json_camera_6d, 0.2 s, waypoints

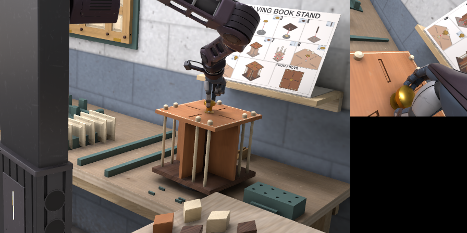R 113 -46 1714, -6 96 26, 22 -25 94, 39, tips 12 13 105, 20 65 105, 5 66 105, -8 35 48, -18 35 43. Base. Camera 696, 6 -96 -27
{"arm": {"position": [0.113, -0.046, 1.714], "rotation": [-0.974, -0.115, 0.195, 0.218, -0.246, 0.944], "gripper": 0.039, "thumb": [0.012, 0.013, 0.105], "index": [0.020, 0.065, 0.105], "middle": [0.005, 0.066, 0.105], "ring": [-0.008, 0.035, 0.048], "little": [-0.018, 0.035, 0.043]}, "base": [0.000, 0.000, 0.000]}

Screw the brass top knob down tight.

{"arm": {"position": [0.114, -0.047, 1.715], "rotation": [-0.998, -0.065, 0.007, 0.024, -0.269, 0.963], "gripper": 0.040, "thumb": [0.013, 0.013, 0.105], "index": [0.020, 0.065, 0.105], "middle": [0.005, 0.065, 0.105], "ring": [-0.008, 0.034, 0.053], "little": [-0.018, 0.034, 0.045]}, "base": [0.000, 0.000, 0.000]}
